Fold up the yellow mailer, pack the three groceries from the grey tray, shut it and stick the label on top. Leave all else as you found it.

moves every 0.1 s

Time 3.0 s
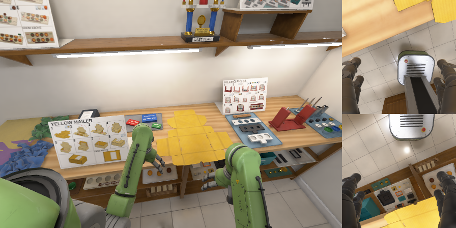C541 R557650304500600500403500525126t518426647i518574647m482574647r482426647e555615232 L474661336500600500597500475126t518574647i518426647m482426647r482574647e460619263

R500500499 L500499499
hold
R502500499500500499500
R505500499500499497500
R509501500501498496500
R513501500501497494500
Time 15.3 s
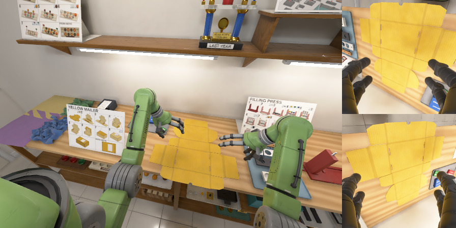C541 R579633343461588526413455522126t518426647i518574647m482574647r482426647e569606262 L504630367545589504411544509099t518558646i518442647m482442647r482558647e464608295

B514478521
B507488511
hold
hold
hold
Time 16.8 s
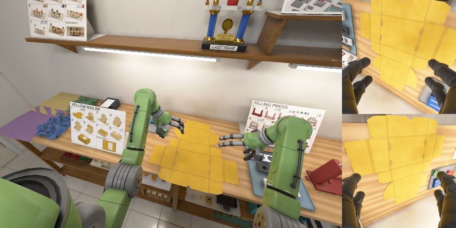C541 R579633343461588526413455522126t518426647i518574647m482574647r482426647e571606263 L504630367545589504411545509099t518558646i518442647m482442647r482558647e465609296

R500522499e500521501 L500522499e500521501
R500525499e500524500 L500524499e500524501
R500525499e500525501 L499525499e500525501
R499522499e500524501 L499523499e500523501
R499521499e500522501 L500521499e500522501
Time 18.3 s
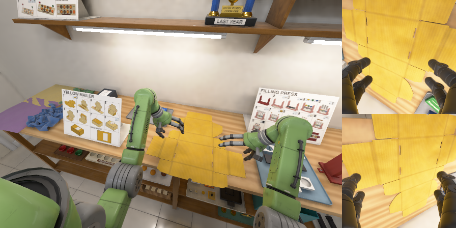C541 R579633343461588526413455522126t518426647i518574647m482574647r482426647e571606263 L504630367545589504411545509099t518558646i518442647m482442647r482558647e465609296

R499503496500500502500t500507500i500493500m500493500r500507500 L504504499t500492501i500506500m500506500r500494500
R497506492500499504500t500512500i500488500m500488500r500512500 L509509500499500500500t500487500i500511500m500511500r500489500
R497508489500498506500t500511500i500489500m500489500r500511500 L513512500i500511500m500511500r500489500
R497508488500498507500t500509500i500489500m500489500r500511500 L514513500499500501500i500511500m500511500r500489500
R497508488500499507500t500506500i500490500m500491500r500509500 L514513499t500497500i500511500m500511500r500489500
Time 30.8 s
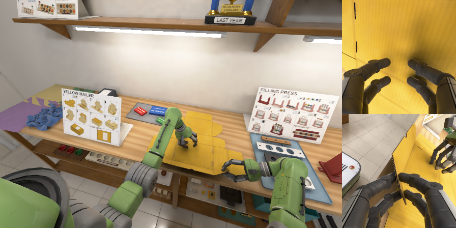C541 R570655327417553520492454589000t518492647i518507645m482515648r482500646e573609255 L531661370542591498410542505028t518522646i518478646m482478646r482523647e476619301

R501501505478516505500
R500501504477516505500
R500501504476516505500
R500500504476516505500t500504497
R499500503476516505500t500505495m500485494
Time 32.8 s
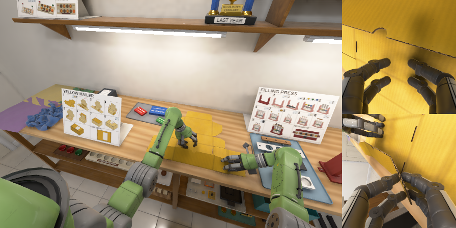C541 R570655334423561519563576514000t518496643i518510647m482522649r482506644e575601261 L531661370542591498410542505028t518522646i518478646m482478646r482524646e477619301

Ri500494498r500499501
Rr500502499
Rm501478493
Rm501478493 Lt500510502r500503501
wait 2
R498500500512492499500t501508496i500497499m500489497r500501500
R498500498524482497500t500499500i500499500m500499500r500500501 Lr500502502
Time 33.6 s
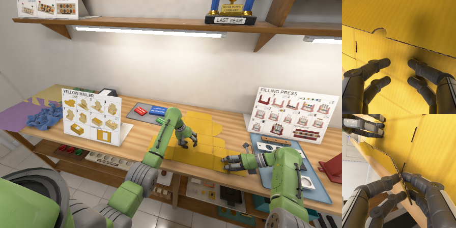C541 R570655334422560519563575522000t518497643i518511647m482521649r482506644e575602261 L531661370542591498410542505028t518522646i518478646m482478646r482524646e477619301

R498501495528480498500i500501500m500502500r500499500
R499501494528481499500t500496501m500503500r500499499
R500502492528481497500t500497500i500501499m500502499r500498499 Lt501510503
R500502492529481496500t500497500i500503499m500502499r500496500
R500502494529481495500t500489501i500508500m500504498r500484502
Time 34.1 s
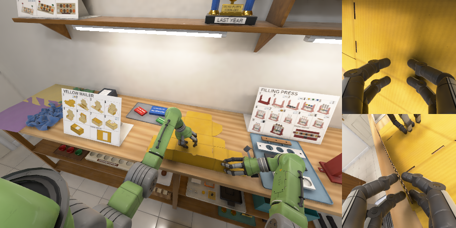C541 R571655331418554520548545575005t517491644i518512647m482526649r482504643e575607258 L531661370542591498410542505027t518521646i518478646m482478646r482522647e477619301

R502500495527482494500t501480502i500513500m500507498r500473503
R513492495519487495500t501472502i500516500m500510498r500470503
R526484495511493496500t501476501i500518500m500513499r500472501 Lt501511502r500504501
R529483500502499498500t500483500i500519500m500515499r500476500 Lr500505501
R525487507494503499500t500487501i500519500m500517500r500479500
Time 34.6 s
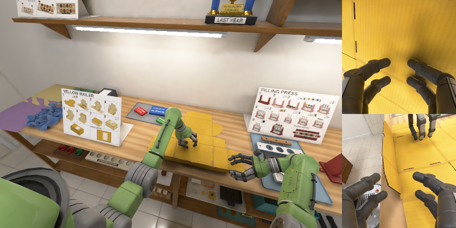C541 R580651329418554521534516592060t518459646i518535647m482540647r482467647e580606259 L531661370542591498410542505028t519521646i518478646m482478646r482522647e477619301

R520492517485508500500t500486501i500519500m500517500r500480500 Lt501511503
R517496524479513500500t500491501m500511500 Lt501511503
R514498528477517500500t500496500m500504500
R511499530476518500500m500499500
R507500531475519500500 L498508497
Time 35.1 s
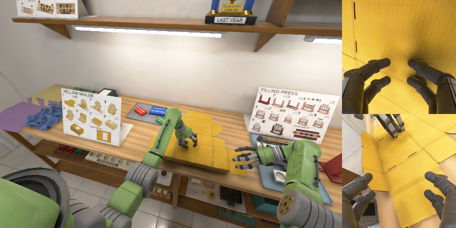C541 R589649341422560518553547571090t518447647i518553647m482555647r482447647e588598272 L531661370542591498410542505028t519522646i518478646m482478646r482523647e476619301

R504500532476520501500
R499501534477520501500
R495502536477520501500 Lt500511503
R490502537477521502500
R487502538478521503500
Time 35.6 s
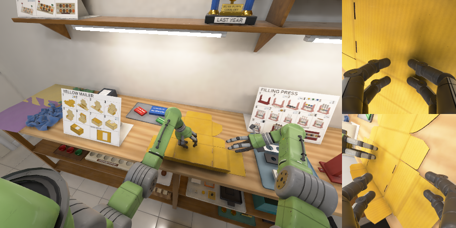C541 R588650360426565517567571522090t518447647i518553647m482554647r482447647e592593286 L531661370542591498410542505028t519522646i518478646m482478646r482523646e476619300

R485502539478521503500 Lr500505502
R486502536479520503500 Lt500511504
R490501522487513501500
R496501509
R499501501500502499500
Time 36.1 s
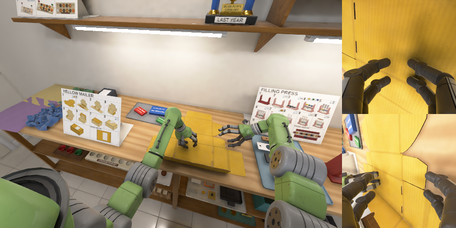C541 R583650373427567517565575484090t518447647i518553647m482554647r482447647e592588298 L531661369542591498410542505028t518521647i518478646m482478646r482522647e477619300

hold
hold
R496507501e498511501 Le499503499
R493513502 Lt500512502
R492510501e495517499 Le499503499
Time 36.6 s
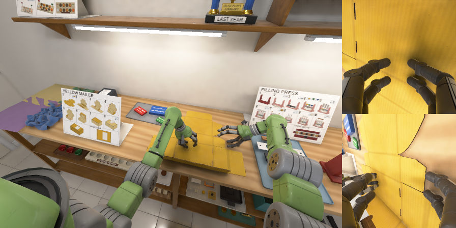C541 R582653374428567517565574484090t518447647i518553647m482554647r482447647e591591298 L531660370542591498410542505028t518521647i518478646m482478646r482523647e476618301

R492502502e495513498 Lr500506500e499502499
R491500501e495511499 Le499501499
R492499501e495507498
R493498501500500500500i500499500m500499500e496506499 Lr500505501e499502499
R494496500500500499500m500497500e496504498
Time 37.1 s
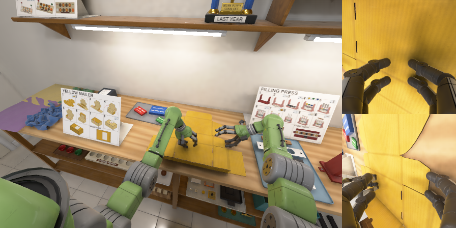C541 R579653375429568518566573484092t518447647i518555646m482556647r482447647e588596297 L531660370542591498410542505029t518522646i518478646m482478646r482524646e476617301

R495494500500500499500i500497500e496505499
R495492500499500498500i500496500m500495500e496503498 Lt501511503r500504502
R494491501499500498500i500495500e495502500
R492490501499500497500m500494501 Lr500503502
R491489501499500497500i500494501m500494501
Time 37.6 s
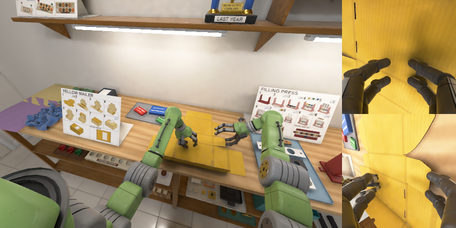C541 R578649375433572517570569483093t518447647i518556646m482556646r482447647e586597295 L531660370542591498409542505029t519522646i518478646m482478646r482524647e476617300

R491489501499500497500m500493501
R490489502499500498500i500493501 Lt500510502
R489491502499500498500m500493501
R488492502499499497500m500493501
R488493502i500494501m500493501 Lt500510503
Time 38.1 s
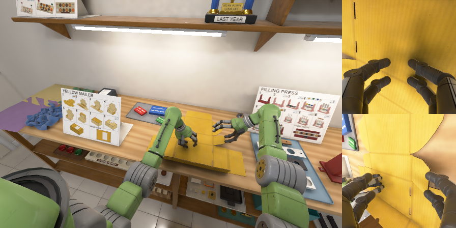C541 R574644376438577515575564481090t518447647i518553646m482554647r482447647e582595296 L531660370542591498409542505028t518522646i518478646m482478646r482523647e476617300

R491496501500500499500 L498508497499500500500
Ri500499500m500499500
Ri500503500m500503500
Ri500504500m500504500 Lr500505501
Lt500511503
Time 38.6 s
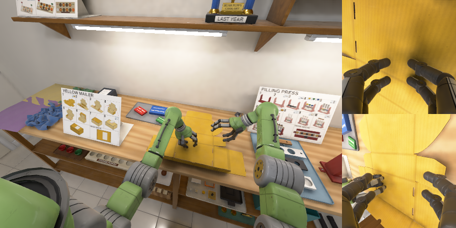C541 R573643376439578515575563481088t518447647i518551647m482551647r482447647e581595295 L531660369542591498409542505028t518521646i518478646m482478646r482522647e476617300

hold
Lr500505501
Lt501511503
hold
Lt501512503
Lr500505501
Lt500512503
R504499498500500501500
R513499496501500503500
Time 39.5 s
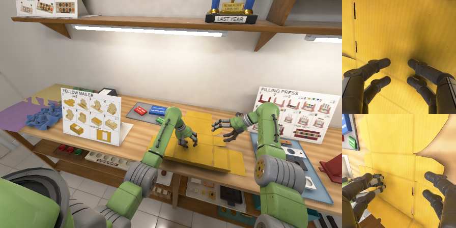C541 R574642376438577515574564481090t518447647i518552647m482552647r482447647e582595295 L531660369542591498409542505028t518522646i518478646m482478646r482523647e477617300

R518502494501500504500
R518507494501500505500
R515513495502500507500
R513518496502500508500
R509516498502500507500
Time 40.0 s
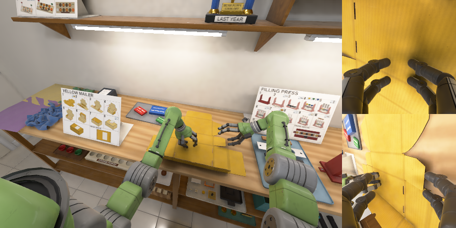C541 R583649373429568517566573483090t518447647i518552647m482552647r482447647e589595295 L531660370542591498409542505028t518522646i518478646m482478646r482523647e476617300

R504508499
hold
hold
hold
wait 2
R498500499
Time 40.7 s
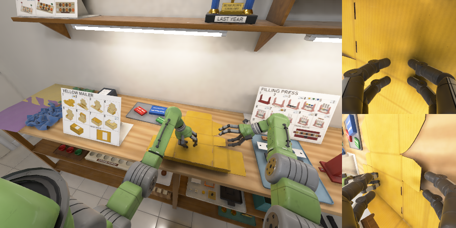C541 R583650374428567518565574484090t518447647i518552647m482552647r482447647e591595296 L531660370542591498409542505028t518522646i518478646m482478646r482523647e476617300

hold
hold
hold
R497506499 Lt500511502
R495512500
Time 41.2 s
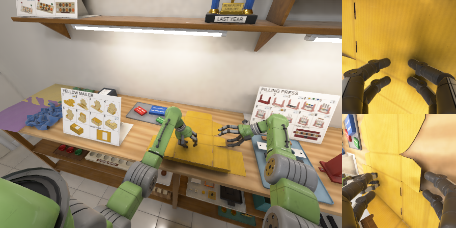C541 R582652373428567518565574484090t518447647i518552647m482552647r482447647e590596296 L531660370542591498409542505029t518522646i518478646m482478646r482523647e476617300

R493510500 Lr500504500
R492503501
R491500501
R491498502 Lr500503501
R494497501500500499500 Lt500502501i500503499m500503499r500498500
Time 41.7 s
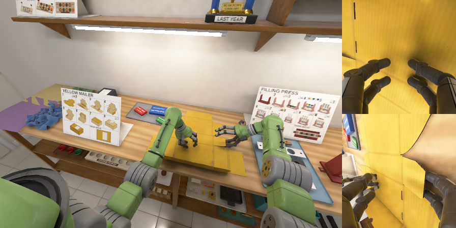C541 R578653374428567518565574484090t518447647i518552647m482552647r482447647e588597296 L531660369542591498409542505028t518522646i518478646m482478646r482523646e476617300

R497495500 Lt500497500i500509498m500509498r500492499
R497492499499500498500 Lt500495499i500511497m500511497r500490497
R497491499499500497500 Li500507498m500507498r500493498
R497490500499500497500 Lt500501501i500501500m500501500r500498500
R496490500499500497500 Lt500509504i500490503m500490503r500508503
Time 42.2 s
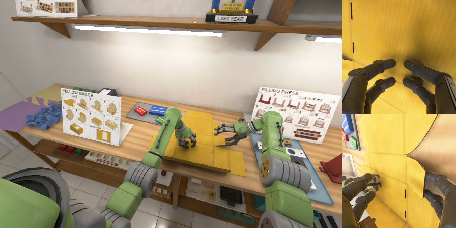C541 R577649375431571517568571483090t518447647i518553647m482553647r482447647e587597295 L531661369542591497409542505012t518515643i518486644m482486644r482515644e476618299

R494489500499500496500 Lt500511504
R493489500499500496500m500500499 Lt500512504r500509502
R493489501499500496500 Lt500512504r500508502
R492490501499500496500i500500499m500500499 Lt500513504r500508502
R491491501499500496500 Lt501513504r500508502
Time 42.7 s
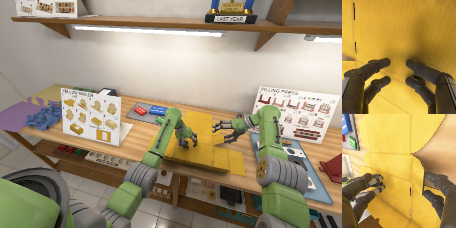C541 R574644375437576516573565481091t518447647i518554647m482554646r482447647e583595295 L531660369542591498410542505025t518519645i518477647m482477647r482520646e476617300

R492492501499500497500 Lt501514504r500508502
R494495500 Lt500514503r500508502
Lt500515503r500508502
Lt500515503r500508502
Rm500498501 Lt500516503r500508502
R500498500t500503500i500498501r500503500 Lr500508502
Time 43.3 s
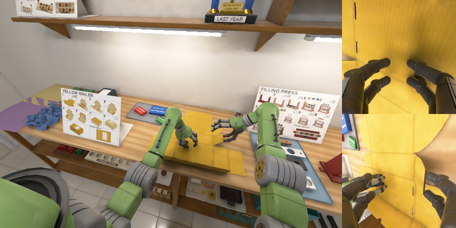C541 R573643376438577515575564481091t518447647i518554646m482554646r482447647e581594295 L531660369542591498410543505027t519520646i518477647m482477647r482522646e476617300

R508492497t500508500r500508500 Lt500516503
R517488495t500511500i500499500m500499500r500512500 Lt500517503r500508502
R518499495t500509500r500512500
R515515495500500499500m500501500r500512500 L497508498
R512523496t500503500r500512500 Lr500507502
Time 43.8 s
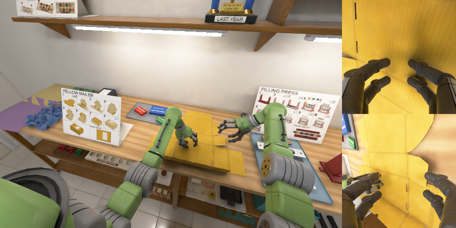C541 R580643374438577515575564481078t518459647i518552646m482553647r482461647e585592295 L531660369542591498410542505029t518522646i518477647m482477647r482524646e476617300

R511523497500500499500t500503500r500512500 Lt500516503
R511523497500500498500t500506500r500512500
R511523496t500511500r500505500
R511523496t500512500r500505500
R509521497500500498500t500512500r500503500 Lr500506502
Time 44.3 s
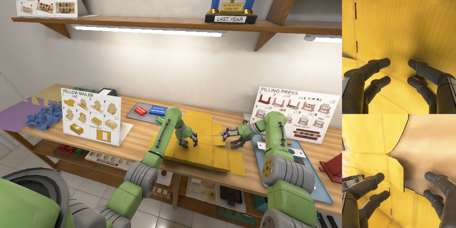C541 R587655372439578515576563481065t518470647i518551646m482551647r482474647e589596295 L531660369542591498410542505029t518523646i518477647m482477647r482524647e476617300

R499515499t500507498i500485500m500488500r500514497 Lt500515504
R487511502t500519493i500470495m500473495r500528489
R480509504t500528487i500455487m500457488r500538479
R481503505500500502500t500528487i500457484m500459485r500532481 Lt500514503r500505501
R487497505501500505500t500486506i500504504m500502504r500477509 Lt500514503
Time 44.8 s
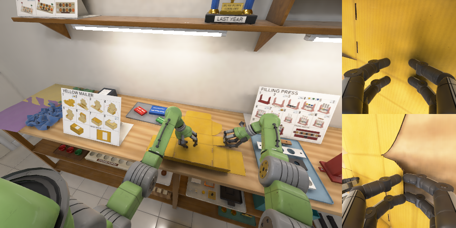C541 R583659374441579515577561481000t518500636i518512639m482515641r482505634e586598296 L531660370542591498409542505031t519524647i518477647m482477647r482525647e476617301

R488496504503500510500i500513508r500472512 Lt500512502r500503501
R484495505506503513500i500516509r500472512e503499502 Lr500501501e500509499
R483492507508505513500i500508504m500505502 Lt500509502r500500501
R489492504506504508500i500501500r500496501 Lt500509503r500500501
Ri500498499 Lt500509503r500500501
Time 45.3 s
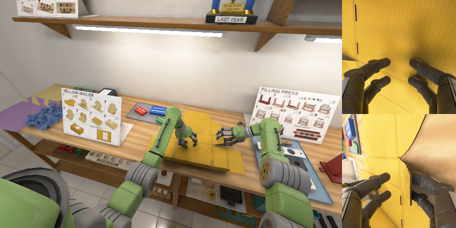C541 R577656376428565524564576484032t518478646i518525648m482524647r482477647e587599294 L531660370542591498409542505031t519524647i518477647m482477647r482525647e477618301

R500499500501500501500i500498499m500499500 Lt500508502
hold
Lt500508502r500500499
hold
Lt499507503
Lr500499500
R501499500m500498499
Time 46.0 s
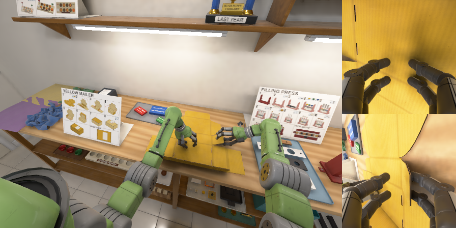C541 R577655377428565525563576485030t518477646i518524647m482524647r482477647e587599294 L531660370541591498409541505030t518523646i518477647m482477647r482524647e477618301

Lt500507503
hold
Lt500507502
hold
R500501500t500505500i500494500m500501500r500505500 Lt500507502
R500502500501499500500
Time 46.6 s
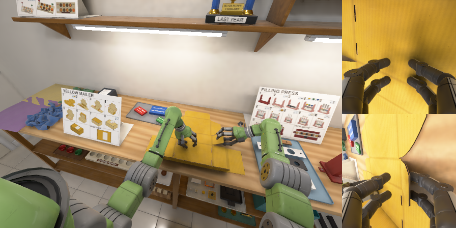C541 R577656377428565525563576485026t518480646i518522647m482523646r482479647e588599294 L531660370541591497409541505030t518523646i518477647m482477647r482523647e477618301

R501503500502498500500i500494499r500505500e502504503 Lt500506503e499504497
R501503500502498500500t500505500i500500499r500505500e502505503
R500503501501498500500r500505500
R501503501501498500500t500504500i500502500r500505500
R501503500501498500500t500504500r500505500 Lt500506502
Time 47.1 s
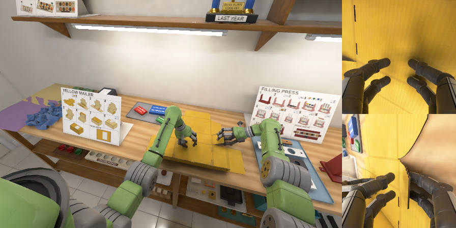C541 R578656377427564524563577489018t518487646i518521646m482524646r482486647e589599296 L531659370541591498409541505029t518522647i518477647m482477647r482523647e477617301

Rt500504500r500505500
Rt500504500r500505500
Rt500504500r500505500
Rt500504500r500505500
Rt500506497i500488498m500490500r500506496
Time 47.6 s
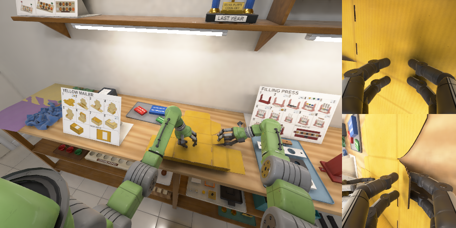C541 R578656377427564523563577490012t518493646i518521647m482524646r482494647e589598296 L531659370541591498409541505029t518522646i518477647m482477647r482523647e477617301

Rm500489499
Ri500488498m500488499
Ri500488498m500488498
Rt500501500i500487496m500488497r500503498
Rt500502500m500487496r500506497
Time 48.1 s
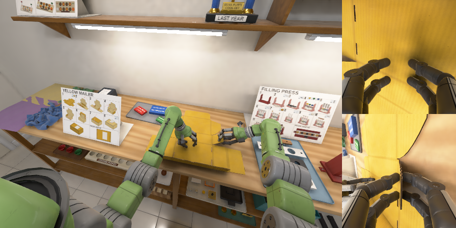C541 R578657377427564524563577490000t518495645i518510646m482509645r482494644e589598296 L531659370541591498409541505029t518523646i518477647m482477647r482523647e477617301

Rt500505499i500490496m500486494r500509495
Rt500507498m500485493r500513494
Rt500509497m500484492r500514493
Lt500505502
hold
hold
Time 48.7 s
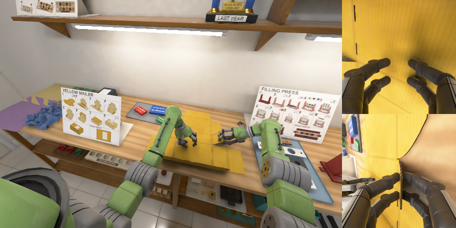C541 R578657377427564524563577490000t518496645i518510646m482509646r482495644e589599296 L531659370541591498409541505029t518522646i518477647m482477647r482523647e477617301

R500499498504497500500
R500497497509495500500
R500496495512493500500
R501495493514491500500t500500498m500490496r500506498 Lr500501500
R501495491517490499500t500499496m500486492r500509496
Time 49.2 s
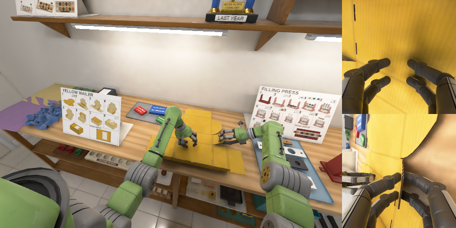C541 R578655376425560527564576509000t518498645i518512647m482507645r482493645e589602292 L531659369541591498409542505028t519521646i518477647m482477647r482522646e477617300

R501496490520489499500m500484492r500514494 Lt500507503
R500497490522487498500t500501496m500485491r500516492 Lt500508503r500502501
R500498491523486498500t500503499m500485492r500516493 Lt500509503r500503501
R500499491524485497500t500504501
R500500491525485497500 Lt500510503
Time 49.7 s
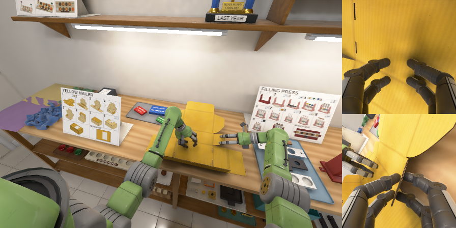C541 R578653372420551532560562551001t518497642i518513646m482499642r482485648e588610286 L531659369542591498409542505027t519520646i518477647m482477647r482522646e477618300

R500502491526485496500 Lr500503501
R499502492527485495500
R499502493528485495500 Lt499511503r500504501
R499502494528485495500
R499502494529486494500
